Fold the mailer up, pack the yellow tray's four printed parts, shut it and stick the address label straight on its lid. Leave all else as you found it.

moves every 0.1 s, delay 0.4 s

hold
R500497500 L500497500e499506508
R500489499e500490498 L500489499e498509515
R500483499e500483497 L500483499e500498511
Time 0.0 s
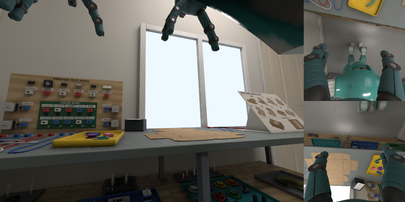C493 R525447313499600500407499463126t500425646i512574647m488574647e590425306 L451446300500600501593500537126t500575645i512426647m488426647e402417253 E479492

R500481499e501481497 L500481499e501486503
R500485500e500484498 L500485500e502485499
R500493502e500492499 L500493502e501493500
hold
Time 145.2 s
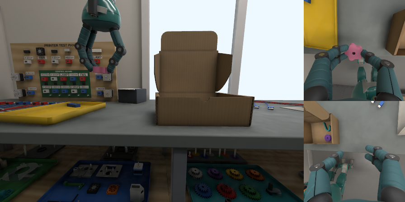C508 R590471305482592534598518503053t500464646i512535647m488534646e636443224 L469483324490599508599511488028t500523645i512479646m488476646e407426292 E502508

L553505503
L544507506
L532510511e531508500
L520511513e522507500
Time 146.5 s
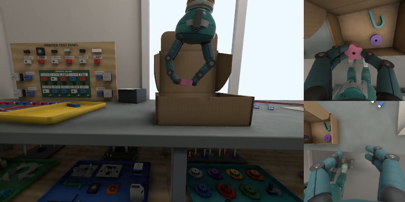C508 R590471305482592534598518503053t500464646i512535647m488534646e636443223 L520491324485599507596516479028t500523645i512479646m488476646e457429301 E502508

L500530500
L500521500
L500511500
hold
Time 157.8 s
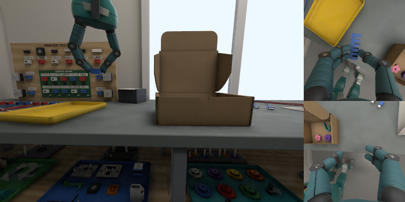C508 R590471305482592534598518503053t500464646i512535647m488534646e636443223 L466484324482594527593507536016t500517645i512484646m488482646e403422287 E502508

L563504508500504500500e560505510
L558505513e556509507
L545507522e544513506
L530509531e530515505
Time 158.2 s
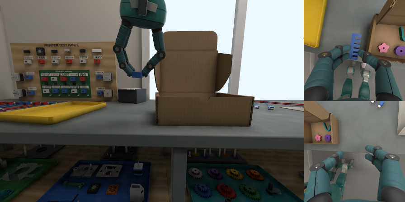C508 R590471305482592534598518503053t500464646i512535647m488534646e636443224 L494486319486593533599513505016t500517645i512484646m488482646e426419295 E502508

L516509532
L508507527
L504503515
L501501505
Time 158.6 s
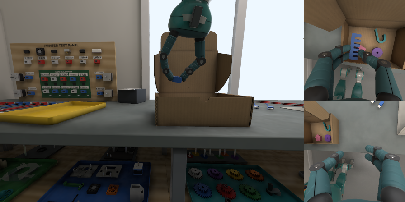C508 R590471305482592534598518503053t500464646i512535647m488534646e636443223 L517489327486593533599514503016t500517645i512484646m488482646e450422298 E502508

hold
hold
hold
L500500500
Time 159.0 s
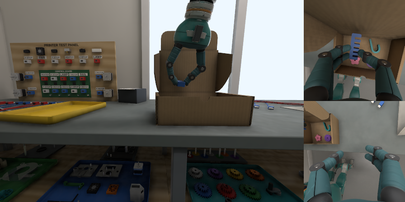C508 R591471305482592534598518503053t500464646i512535647m488534646e636443223 L520491336486593533599513503016t500517645i512484646m488482646e457427300 E502508

L500508500
L500523499
L499534499
L499537500
L500532499
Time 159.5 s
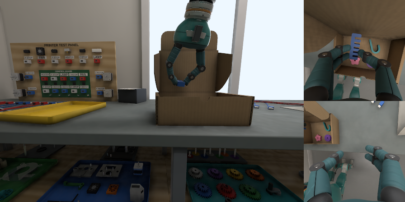C508 R590471305482592534598518503053t500464646i512535647m488534646e636443224 L520491336486593534599513503016t500517645i512484646m488482646e456427300 E502508

L500525499
L500516500
L500507500
hold
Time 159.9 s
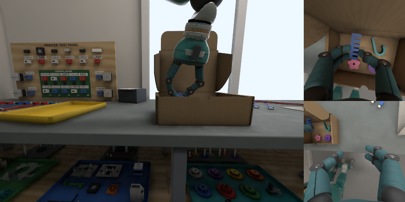C508 R590471305482592534598518503053t500464646i512535647m488534646e636443223 L520503336486593534599513503016t500517645i512484646m488482646e457433303 E502508

L500500500
hold
Lt500494498i500505498m500505498
Lt500499500i500501500m500501500
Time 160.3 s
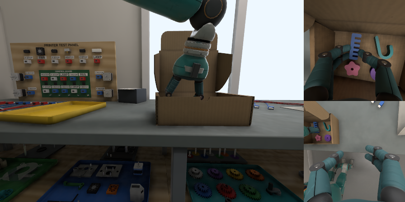C508 R591471305482592534598518503053t500464646i512535647m488534646e636443223 L520511336486593534599513503016t500517645i512484646m488482646e458437304 E502508

Lt500502500i500499500m500498500
Lt500503500i500497500m500497500
Lt500503500i500496500m500496500
Lt500505500i500494500m500495500
Lm500497500
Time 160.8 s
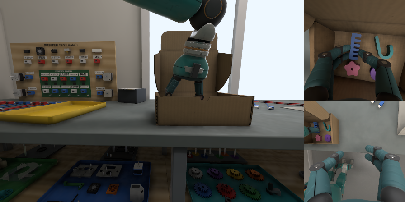C508 R590471305482592534598518503053t500464646i512535647m488534646e636443223 L520511336486593534599513503018t500518645i512483647m488482647e458437304 E502508

hold
Lt500502500
hold
L500495500
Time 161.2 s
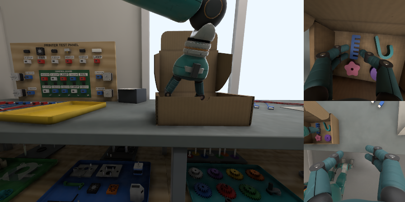C508 R590471305482592534598518503053t500464646i512535647m488534646e636443223 L520511336486593534599513503027t500522645i512479647m488477647e458437304 E502508

L500486500
L500476500
L500469500e497482493
L500464500
L500461501
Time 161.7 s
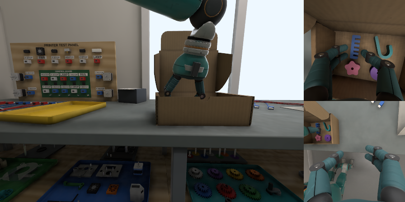C508 R590471305482592534598518503053t500464646i512535647m488534646e636443223 L520509336486593534599513503031t500525645i512477647m488477647e457436304 E502508

L500470500
L500486500
hold
hold
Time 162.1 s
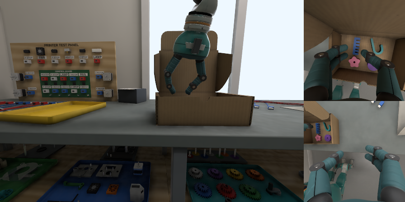C508 R590471305482592534598518503053t500464646i512535647m488534646e636443224 L520495336487593534599513503031t500525645i512477647m488477647e456430301 E502508

hold
L495492487t500504500i500495500m500495500
L490483474
L486474463i500496500m500496500
L484471460500499499500
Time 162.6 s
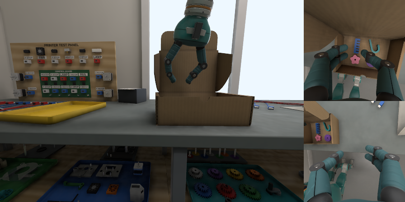C508 R590471305482592534598518503053t500464646i512535647m488534646e636443223 L520489336486593534599513503031t500525645i512477647m488477647e456426300 E502508

L483469470502495495500e475484492
L483470486506489491500e472490495
L485475505508485488500e473496498
L488480518509483486500e476504502
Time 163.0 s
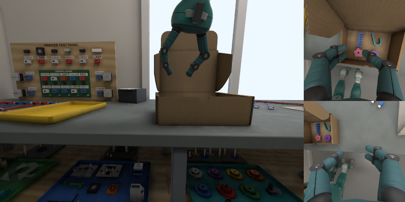C508 R590471305481592534598519503053t500464646i512535647m488534646e636443223 L517483326487593534599513503039t500528645i512472647m488472647e451421297 E502508

L489483523509482485500e477505502
L489483524510481484500
L490482524511481484500
L490483523510482485500
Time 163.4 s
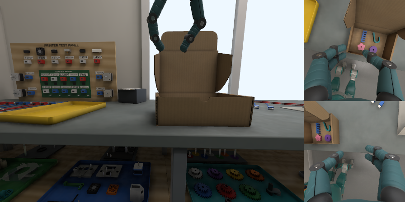C508 R590471305481592535598519503053t500464646i512535647m488534646e636443223 L510471319493591540598500517040t500529645i512472647m488472647e440416295 E502508

L490483523510482485500e487506501
L490483524510482485500e488509503
L490484524510482485500e490506501
L491484522510483486500
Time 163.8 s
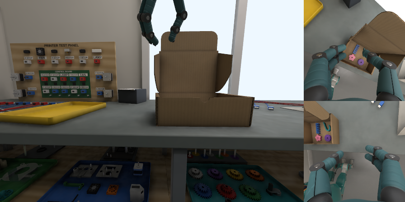C508 R590471305482592534598518503053t500464646i512535647m488534646e636443223 L505463330501585553587472542040t500529645i512472647m488472647e430417294 E502508

L492486519509485487500
L493488516508488489500
L496494509505493494500
L499498503
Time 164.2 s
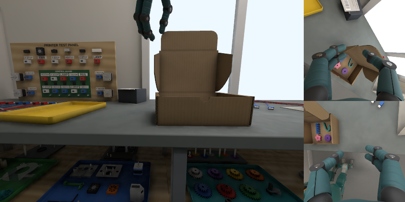C508 R591471305482592534598518503053t500464646i512535647m488534646e636443223 L501455340504575566564448556040t500529645i512472647m488472647e425419295 E502508

hold
L500500500500500500500
B499499500
B495496500
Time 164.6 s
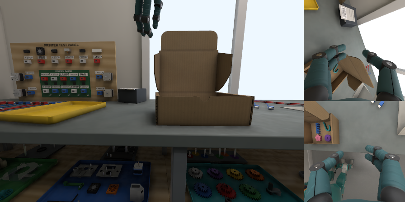C508 R591471305482592534598518503053t500464646i512535647m488534646e636443223 L498450347502567574544433559040t500529645i512472647m488472647e423419294 E502508

B486489501
B476481502
B468474502
B463470502
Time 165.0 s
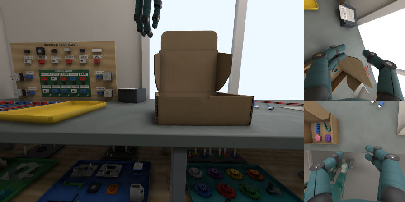C508 R590471305482592534598518503053t500464646i512535647m488534646e636443224 L498450347502567574544432559040t500529645i512472647m488472647e423419294 E502508

B461469502
B462469502
B465471502
B471476502
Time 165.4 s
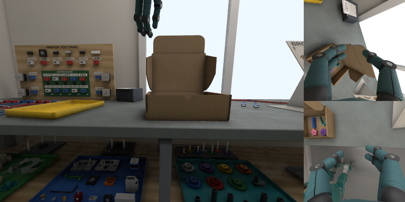C508 R591471305482592534598518503053t500464646i512535647m488534646e634443226 L498450347502567574544432559040t500529645i512472647m488472647e422419296 E502508

B479483501
B488491500
hold
hold
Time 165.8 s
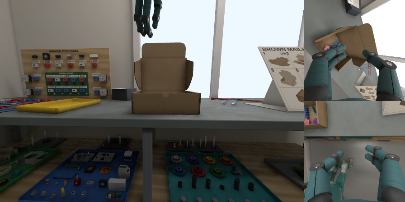C508 R591471305481592535598519503053t500464646i512535647m488534646e634443225 L498449347502567575544432559040t500529645i512472647m488472647e422419296 E502508

hold
hold
hold
hold
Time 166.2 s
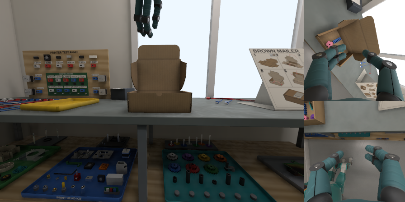C508 R590471305481592535598519503053t500464646i512535647m488534646e636443224 L498450347502567574544432559040t500529645i512472647m488472647e423419294 E502508

hold
R486504510501500499500t500503500i500496499m500497500 L504499512500496495500
R472508520502500499500t500510500i500494499m500490500 L509497523500491491500
R461512528502501498500t500507500m500495500 L512496532499488488500
